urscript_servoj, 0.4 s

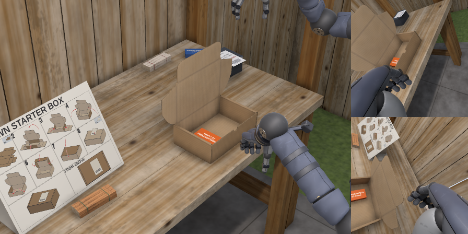R joints 76 10 -28 91 47 -112 16, 581 -69 413, 0 0 -100, 87 50 0, 73, tips 15 2 124, 21 91 126, 4 91 125, -12 92 121, -27 93 108. L joints -13 52 24 132 81 -85 -24, 360 311 164, 0 -1 -100, -65 76 0, 70, tips 15 -4 124, 21 -89 126, 4 -89 125, -13 -90 121, -27 -91 109. Torso joints 734. Base. Camera -41 1500 1180, 41 -71 -58, -86 -50 1
servoj([1.3267, 0.1814, -0.4893, 1.5845, 0.8221, -1.9619, 0.2873]) # right
rq_move(60) # right
set_thumb([0.015, 0.002, 0.124]) # right
set_index([0.021, 0.091, 0.126]) # right
set_middle([0.004, 0.091, 0.125]) # right
set_ring([-0.012, 0.092, 0.121]) # right
set_little([-0.027, 0.093, 0.108]) # right
servoj([-0.2307, 0.9032, 0.4243, 2.3004, 1.4130, -1.4869, -0.4142]) # left
rq_move(69) # left
set_thumb([0.015, -0.004, 0.124]) # left
set_index([0.021, -0.089, 0.126]) # left
set_middle([0.004, -0.089, 0.125]) # left
set_ring([-0.013, -0.090, 0.121]) # left
set_little([-0.027, -0.091, 0.109]) # left
set_torso([0.734])
set_base([0.000, 0.000, 0.0000])

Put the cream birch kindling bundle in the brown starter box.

servoj([1.3278, 0.1812, -0.4924, 1.5671, 0.8193, -1.9524, 0.2775]) # right
set_thumb([0.015, 0.003, 0.124]) # right
set_index([0.021, 0.090, 0.126]) # right
set_ring([-0.012, 0.091, 0.121]) # right
set_little([-0.027, 0.093, 0.107]) # right
servoj([-0.2182, 0.9081, 0.4080, 2.2864, 1.4121, -1.4825, -0.4162]) # left
set_thumb([0.015, -0.003, 0.124]) # left
set_little([-0.028, -0.091, 0.108]) # left
set_base([0.008, 0.000, 0.0456])
